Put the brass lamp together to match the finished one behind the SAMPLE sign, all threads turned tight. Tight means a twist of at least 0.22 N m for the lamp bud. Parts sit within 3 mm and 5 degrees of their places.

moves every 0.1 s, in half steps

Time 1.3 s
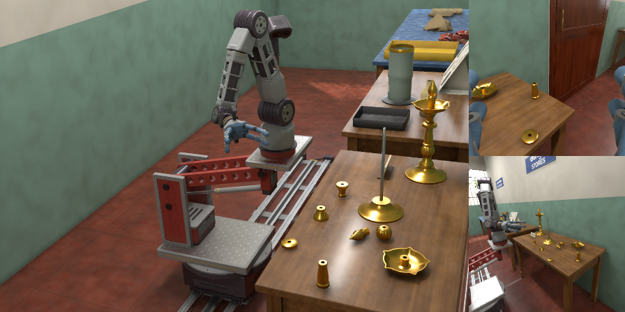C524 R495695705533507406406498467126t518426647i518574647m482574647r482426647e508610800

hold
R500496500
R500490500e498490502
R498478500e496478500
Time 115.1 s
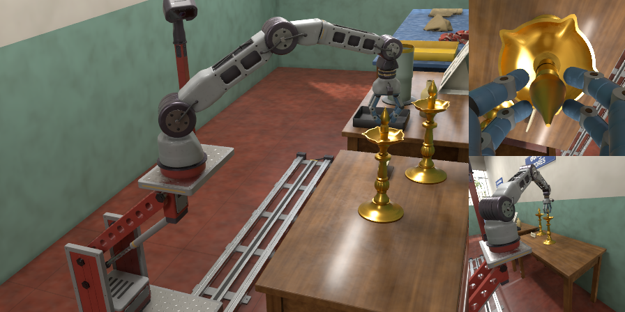C524 R620682709500600500401500511032t518476646i518524647m482523647r482476646e528601698

Rt500507500i500495500r500507500
Rt500509500i500495500m500495500
Rt500504500i500495500m500495500
R500500500500508500500t500499500i500495500m500495500r500504500
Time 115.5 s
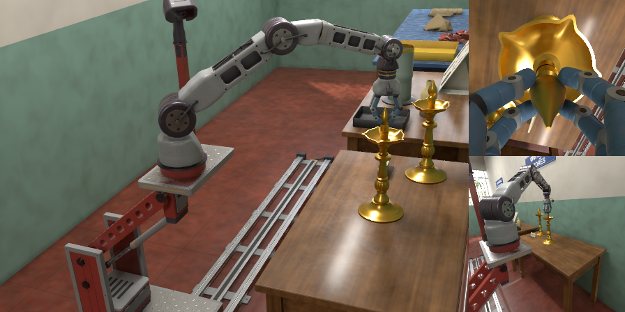C524 R620683709500600500401500513020t518483647i518519647m482517647r482483646e528601698

R500500502500546500500t500504499i500493498m500494498r500505499
R500500502500588500500t500512496i500485494m500486494r500514495
R500500502500606500500t500515494i500483492m500484492r500516492
R500498502500610500500t500515493i500481491m500484492r500517492
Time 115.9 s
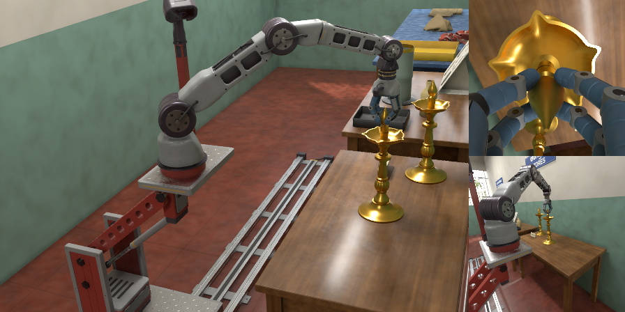C524 R620683709500600500428500569012t518487645i518515646m482512645r482487645e528601698

R500498500500612500500t500513494i500480491m500483492r500518491
R500496502500612500500t500514494i500479490m500481491r500520491
R500496502500612500500t500516492i500476488m500479489r500522489
R500496502500612500500t499518491i500475487m500477488r500524487
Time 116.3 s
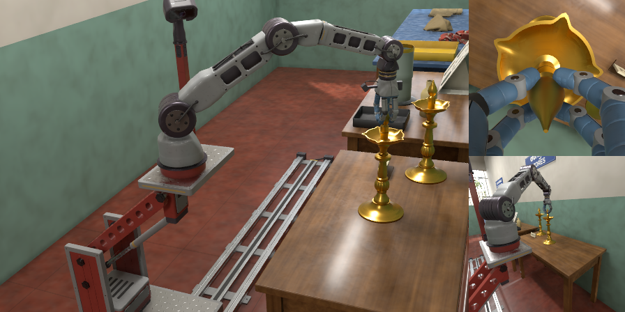C524 R620683708500600500503500600011t519487645i518514645m482511644r482488645e528601698

R500496502500612500500t499517492m500479489r500523488
R500496502500612500500i500476488
R498496504498612500500
R498496504498612500500
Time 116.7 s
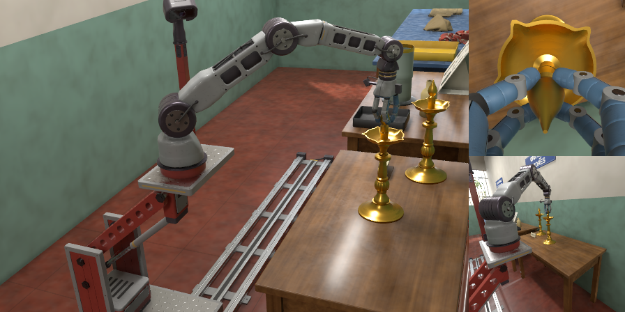C524 R620683708500600500576500565011t519487645i518513645m482511644r482488645e528601698

R500496504500610498500t499516492i500477489m500480490r500522489
R500496504500610498500
R500496504500612500500
R499496506500612500500
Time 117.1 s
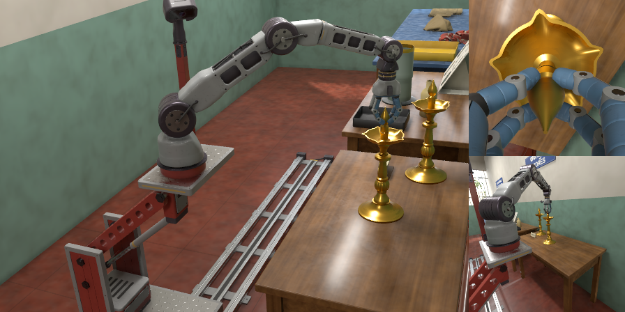C524 R620683708500600500599500488011t519487645i518513645m482511644r482488645e528601698

R499496506500612500500
R499496506500612500500
R501496506500612498500
R501496506498612498500
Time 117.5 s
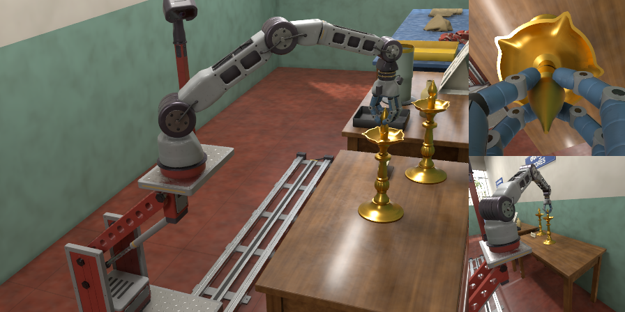C524 R619683708500600500558500418010t519487645i518514645m482511644r482488644e528601698

R501496506500610500500
R504496504500610500500
R504496504500612500500i501477488m501479489r501522489
R504496504500612498500
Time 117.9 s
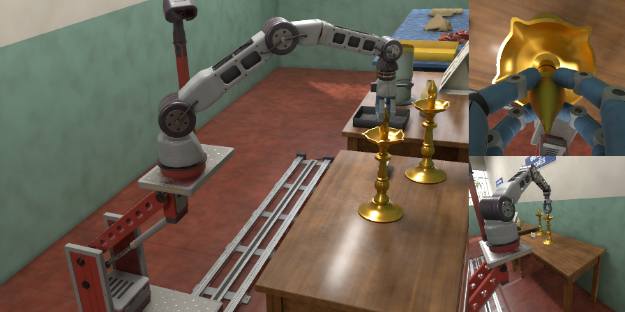C524 R619683708500600500479500402011t519487645i518514645m482512644r482489644e528601698

R504496504500612498500
R504496504500612500500i501476488m501478489r501521489
R504496502500612500500i501475488m501478489r501521489
R502496502498604500500i501475488m501478489r501521489
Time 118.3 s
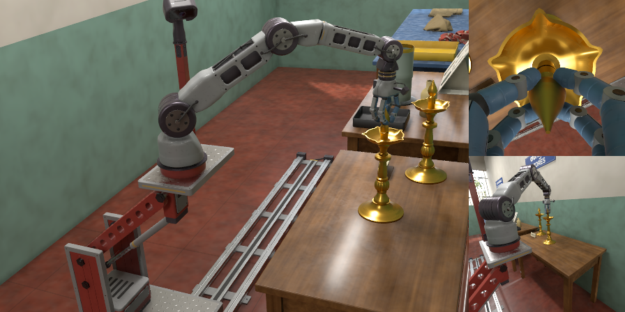C524 R620683709499600500414499449011t519487645i518514645m482512644r482489644e528601698

R502496502498564500500i501475488m501478489r501521489
R502496502500524498500i501475488m501478489r501521489
Ri501475488m501478489r501521489
Ri501475488m501478489r501521489
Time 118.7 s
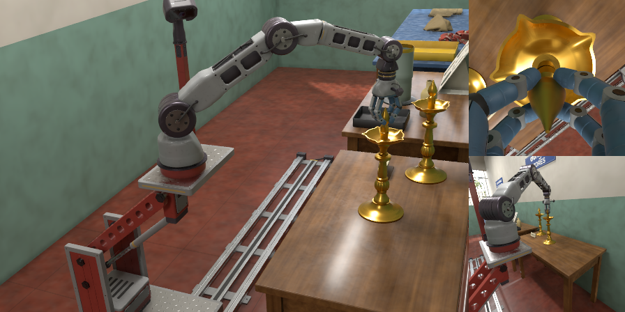C524 R620683709500600500406500467011t519487645i518514645m482512644r482489644e528601698

R502496502500498500500t499512495i501481491m501483492r501516492
R502496502500496500500t500504499i500493498m500494498r500506498
R502496502500494500500t500499500i500500501m500500501r500499500
Ri500500499m500501500
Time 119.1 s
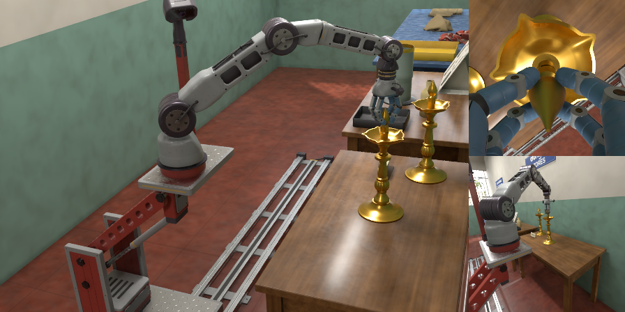C524 R620683709499600500406499465014t520486645i518516646m482513646r482487645e528601698

Rt500499499i500500499
R502498502500498498500i500500499m500500499r500500499
R500498500502490498500t499497500i500501500m500502500r500497500
R500498500502452500500t499492501i500505500m500507500r500491501
R500498500500412500500t499490501i500506500m500510500r500489501
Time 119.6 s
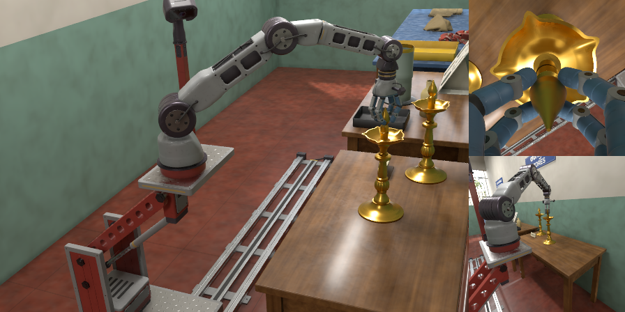C524 R620683709500600500413500451022t519482645i518520646m482517645r482483645e528601698

R500498500500394500500t499494501i500506500m500510501r500493501
R500498500500390500500i500503500m500505501r500497501
R502500500500390500500i500501501m500501501
R500500500500390500500
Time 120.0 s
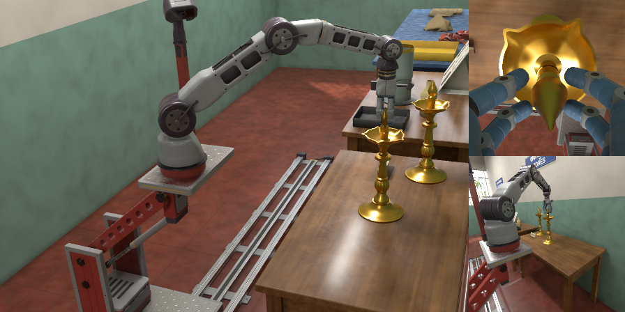C524 R620683709500600500476500403033t518476646i518525646m482525646r482476646e528601698

R500500500500390500500i500499500
R500500500500388500500
R500500500500388502500
R500500500502390502500
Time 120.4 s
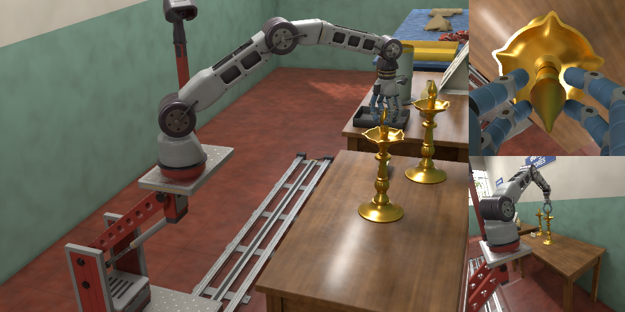C524 R620683709500600500556500417032t518476646i518524646m482524646r482476646e528601698

R500500500502390500500
R500498500500390500500
R500498500500388500500
R502502500502388500500
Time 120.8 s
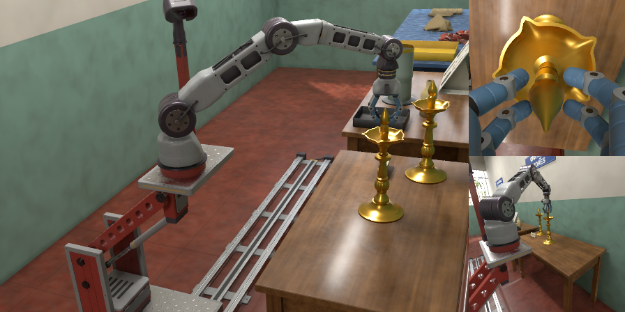C524 R620682709500600500597500474032t518476646i518524646m482524646r482476646e528601698

R500500500502390500500
R500500500500390500500
R500498500500390500500
R502500500500390500500
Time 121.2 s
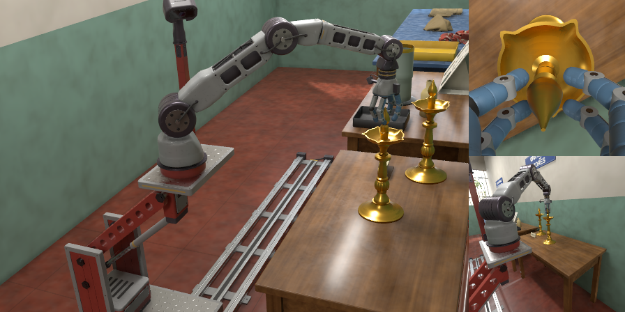C524 R620682709500600500578500563032t518476646i518524646m482524646r482476646e528601698

R500500500500388500500
R500500500500388500500
R500498500500390500500
R500500500500390500500
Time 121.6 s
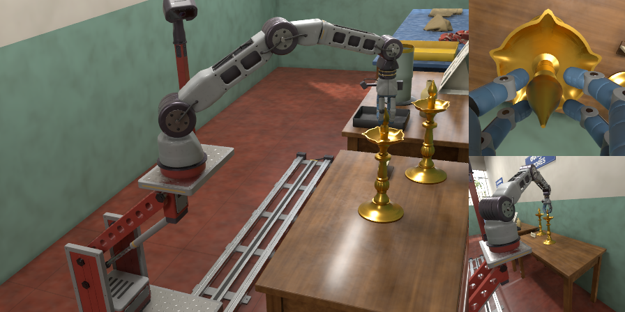C524 R620682709500600500506500600032t518476646i518524646m482524646r482476646e528601698

R500500502500390500500
R500500502500390502500
R500500500500388502500
R502498500500388500500
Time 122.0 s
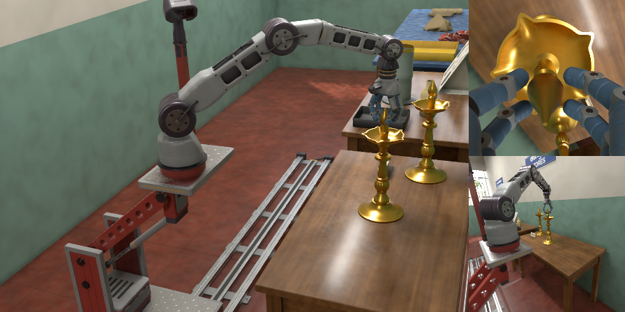C524 R620682709500600500430500572032t518476646i518524646m482524646r482476646e528602698

R500498500500390500500
R500500500500398500500
R500500500502436500500
R500500500502476500500
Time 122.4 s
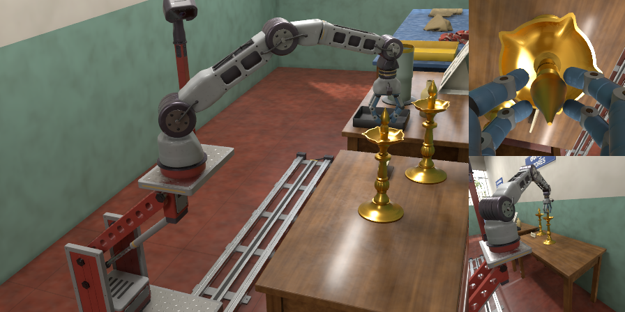C524 R620682709500600500401500512032t518476646i518524646m482524646r482476646e528601698

R500500500500496500500
hold
Rt500501500i500499500m500499500r500501500
R500502498500504500500t500504500i500495500m500495500r500505500
